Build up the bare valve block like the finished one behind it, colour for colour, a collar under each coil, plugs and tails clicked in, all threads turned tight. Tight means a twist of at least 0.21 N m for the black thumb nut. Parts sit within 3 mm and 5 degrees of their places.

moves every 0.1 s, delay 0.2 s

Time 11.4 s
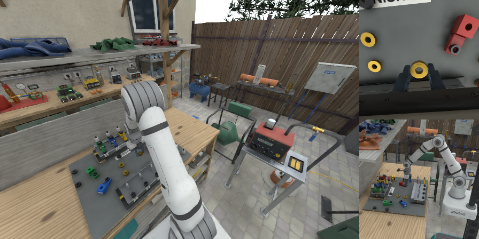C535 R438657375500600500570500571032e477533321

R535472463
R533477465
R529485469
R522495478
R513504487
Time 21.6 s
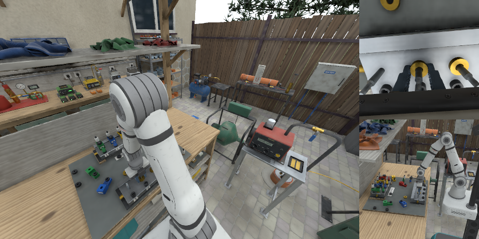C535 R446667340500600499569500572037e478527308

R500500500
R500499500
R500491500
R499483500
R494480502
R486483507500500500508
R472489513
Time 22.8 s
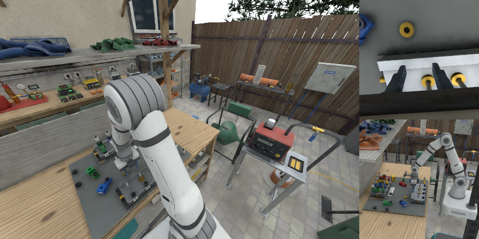C535 R428660349501600499570500572050e471531311

R481524509
R492519504501500501500
R498510501
hold
hold
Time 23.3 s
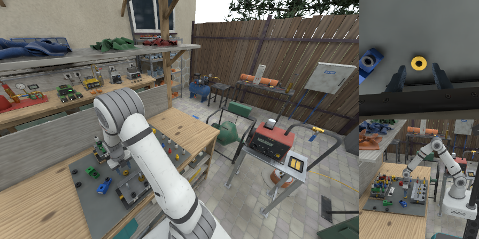C535 R416671354501600500570500572050e460539317

hold
R500506500
R500511500
R500513500
R500510500
R500506500
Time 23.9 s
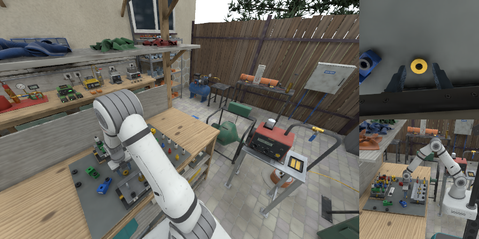C535 R416674354500600500570500572050e459541319

hold
R500500500
hold
R500499499500500500473
hold
R500500500
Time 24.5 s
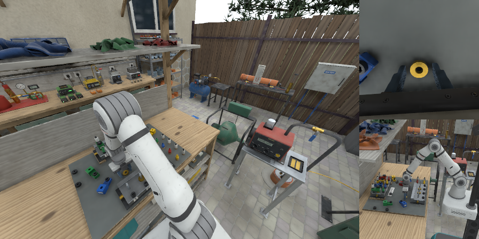C535 R416677354500600500570500572050e458542320

hold
hold
hold
R500498500
R501490499
R502480497500500500490
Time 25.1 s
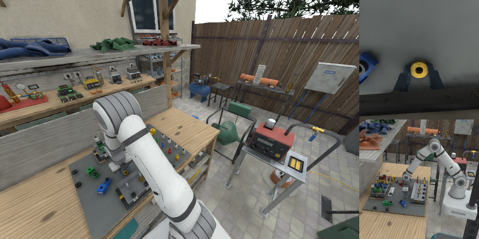C535 R416677354500600500570500572031e458542320

R506469490
R510461483
R516459474
R520461468
R523465463
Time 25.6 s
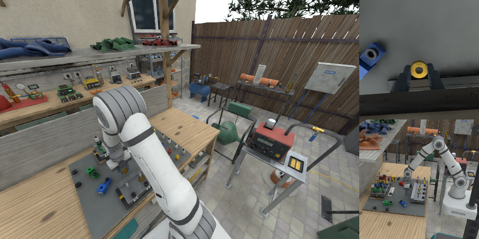C535 R418665350500600500570500572031e465535313

R523470462
R521478465
R518487470
R512498480
R507505489
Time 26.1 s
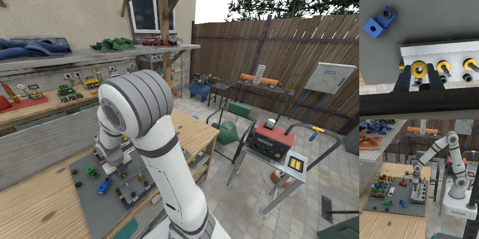C535 R430647331500600500570500572031e485522294

R502505496499500500500
hold
hold
hold
R500507501
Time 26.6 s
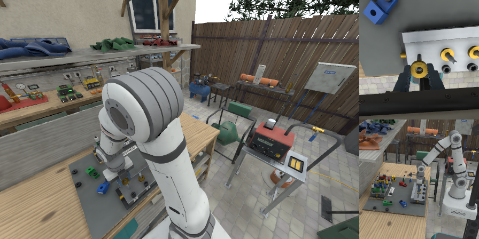C535 R433648327500600499570500572031e486521293

R500516501
R500524500
R500527500
R501528500
R500527500
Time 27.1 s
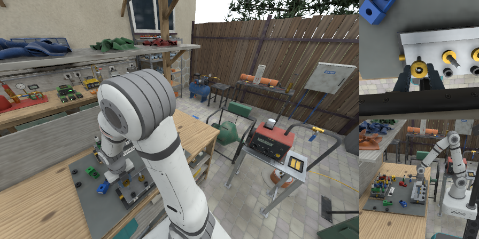C535 R433656327500600499570500572031e479524297

R500521500
R500513500
R500506500
hold
hold
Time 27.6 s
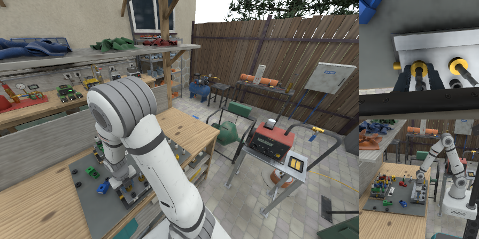C535 R433667327500600499570500572031e472528302

R500500500500500500511
hold
hold
hold
R501498499
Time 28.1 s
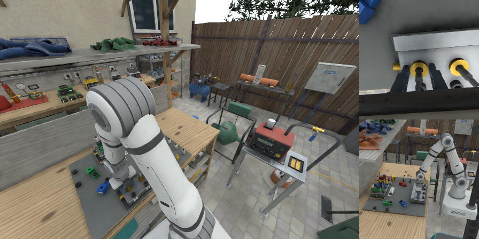C535 R433667327500600500570500572042e472528302

R500492499
R499484500500499500500
R494481503500492500500
R488483505500483500510
R477487510500470500500
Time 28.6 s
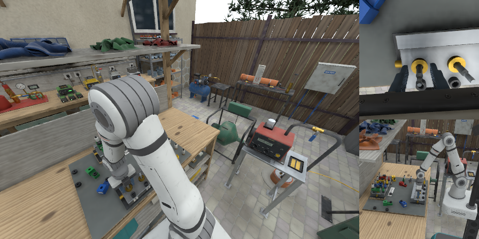C535 R432663327500600500568500573042e474526300

R468490513500459500500
R462493515500451500500
R460495516500448500500
R459496517501446500500
R459497517501446501500
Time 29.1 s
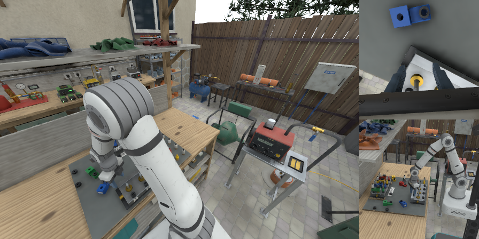C535 R416657334501600499499501600052e469529302

R459499516500446501500
R460500516500446500500
R459501516500446500500
R459502516501446501500
R460503517501446501500
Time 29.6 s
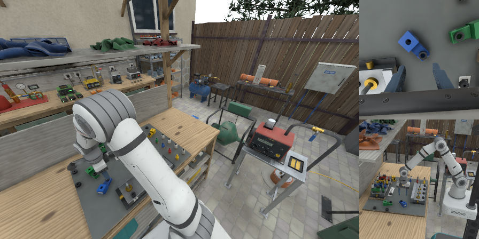C535 R394656343501600499417501556052e456538308

R460504517500446501500
R459506517500447500500
R460508516501447500500
R463510515501450501500
R467511513500456501500
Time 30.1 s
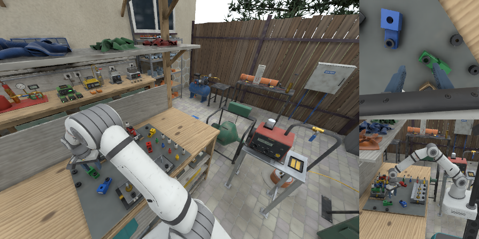C535 R373659351501600500407501463052e443551314

R477512509500469501500
R486512505500481500500
R494507502500491501500
hold
hold
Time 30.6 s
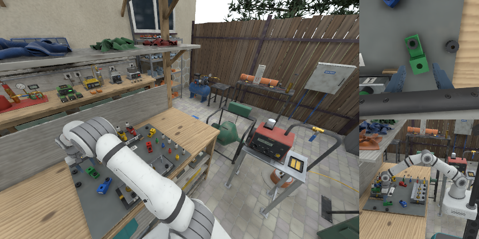C535 R362665356500600499436500423052e435562317

R501500500
R500501500
R500506501
R500511501501500500500
R500516500
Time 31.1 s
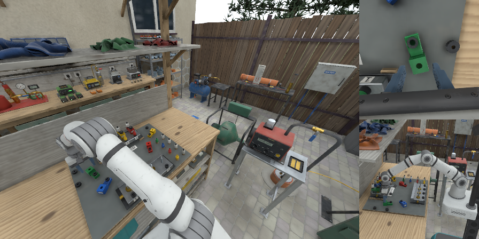C535 R362665356500600499436499423052e435562317

R500517500
R500515500
R501511500
R500506500
R500502500
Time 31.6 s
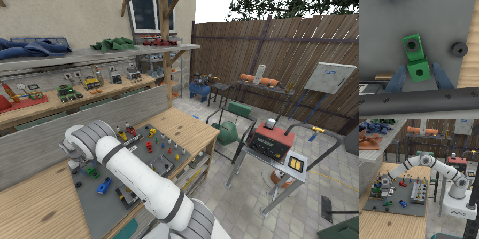C535 R362673356500600500436500423052e433566318

hold
hold
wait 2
R500499500500500500473
hold
hold
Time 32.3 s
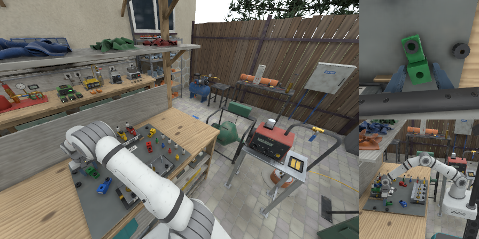C535 R362674356500600500436500423052e433567318

hold
hold
hold
R501496499500501500500
R502488499500502500500
R508480496500511500500
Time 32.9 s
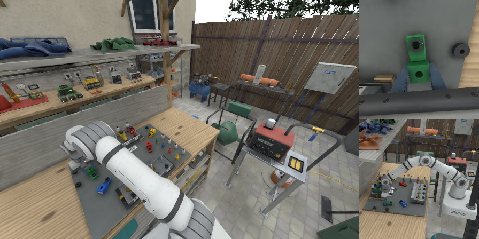C535 R362674356500600500436500423035e433566318

R520475492500526500500
R531473487499540500500
R539473484499550500500
R543475482499555499500
R544478482499557499500
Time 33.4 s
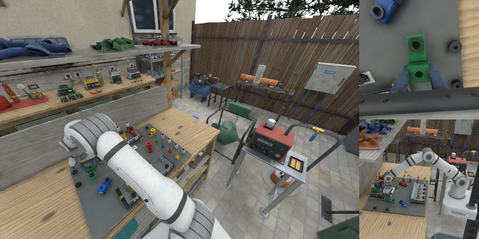C535 R370664353499600500414500449035e439556315

R544480482499558499500
R544481482500558499500
R543482482500557499500
R543483482499557500500
R543485483499558500500
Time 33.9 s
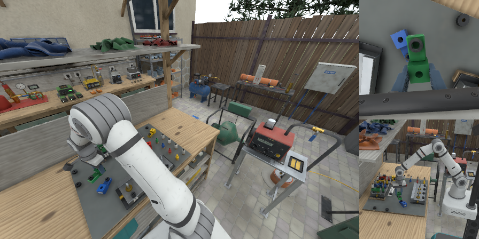C535 R392653344500600500411500546035e456537307

R544486483499558499500
R543487482500557499500
R543489482500557500500
R541492483500555500500
R538495485499550500500
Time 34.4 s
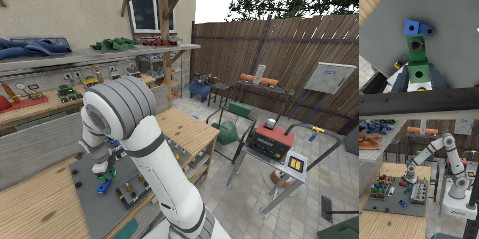C535 R417645333500600500504500600035e479524296

R529500488499540500500
R519505492500526499500
R510507496500514499500
hold
hold
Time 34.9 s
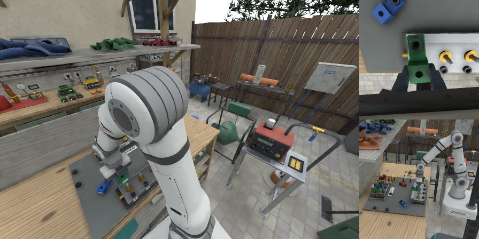C535 R431644327501600500566500575035e487521291

hold
hold
R500506500499501500500
R501513499498502500500
R500521500
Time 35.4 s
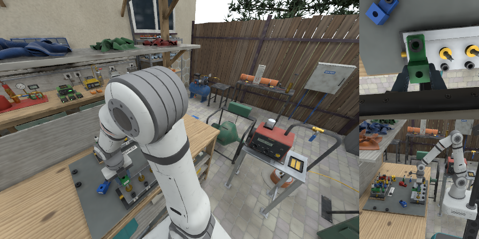C535 R432646327501600499570500571035e487521292

R500524500
R500525500
R500523500
R500517500
R501511500
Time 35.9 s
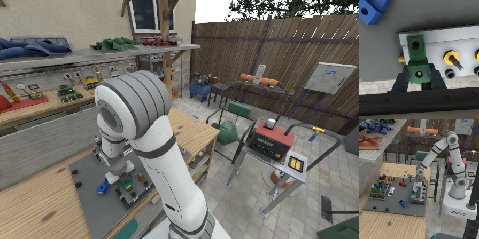C535 R433657327501600498571501570035e480524297

R501505500
hold
hold
R500500500500500499510
R500500500500500500509
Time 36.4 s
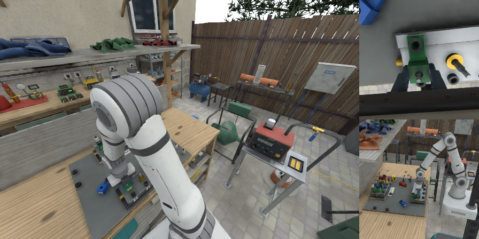C535 R433661327501600498571501570035e476525299

R500500500500500500500
R500500500
R499498500
R500490500
R500481500
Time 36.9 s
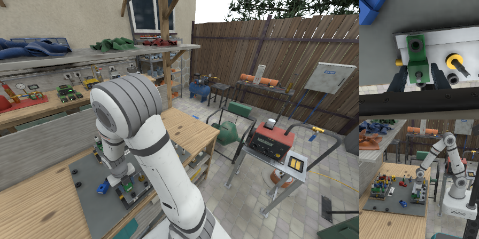C535 R433661327501600498571500570045e476526299

R499473499500501500500
R494471500500504500508
R484476501500510500500
R474485501500517500500
R461497501501525500500
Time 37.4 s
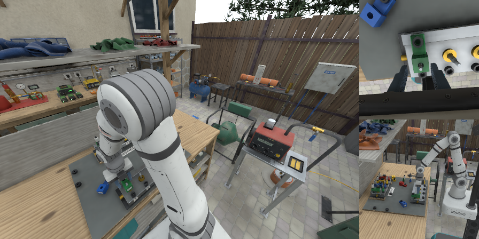C535 R429649327501600498576500565049e482522294

R452507502501532500500
R447517502501534500500
R448523502500534501500
R455527502500530501500
R463528502501525501500
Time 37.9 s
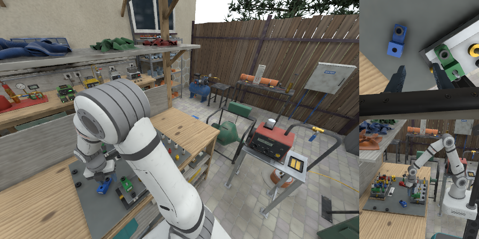C535 R409652328501600500597499523052e470527297

R476525501501516501500
R487519500500509501500
R496510500
hold
hold
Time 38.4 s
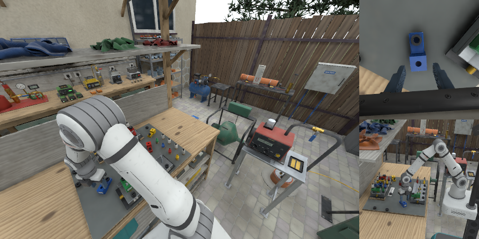C535 R394664329501600500600499491052e453538302

hold
hold
R500506501
R500512501
R500516501
R500517501
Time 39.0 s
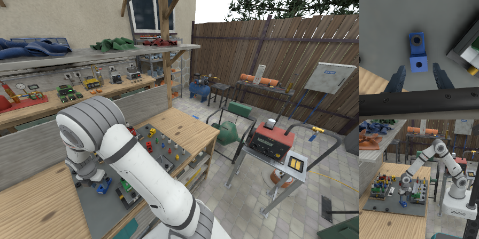C535 R394666329500600500600500491052e451539303

R501515500
R500512500
hold
R500502500
hold
